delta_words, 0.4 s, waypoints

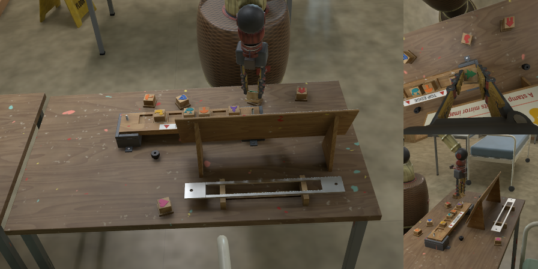R 97 1014 1241, 3 100 9, 97 -1 -24, 35. Base. Camera 1160, -5 70 72, 100 7 0

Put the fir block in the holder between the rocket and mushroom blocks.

R left 63 up 19 near 10 tipaway 18 cw 36 tipright 11 close 9 B500500500
